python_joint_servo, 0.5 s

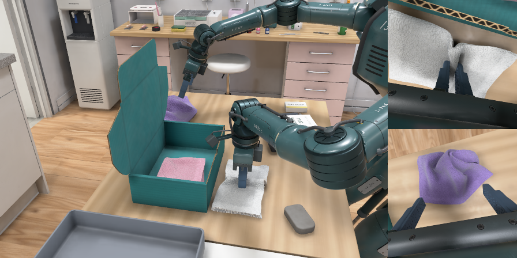R joints 91 23 -106 55 -92 61 -145, 678 -201 905, 35 -1 -94, -1 -100 0, 110. L joints 71 47 -90 106 73 -80 62, 427 198 819, 1 1 -100, 2 -100 0, 11. Torso joints 380. Base. Camera 371 948 1411, 21 -84 -50, -97 -22 -3
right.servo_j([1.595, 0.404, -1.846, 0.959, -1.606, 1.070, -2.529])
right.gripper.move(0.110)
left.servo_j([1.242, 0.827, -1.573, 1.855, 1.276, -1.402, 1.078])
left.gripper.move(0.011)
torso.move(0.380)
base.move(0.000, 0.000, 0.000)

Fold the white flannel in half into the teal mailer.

right.servo_j([1.595, 0.402, -1.846, 0.956, -1.605, 1.070, -2.531])
left.servo_j([1.238, 0.824, -1.575, 1.849, 1.276, -1.400, 1.074])
left.gripper.move(0.004)
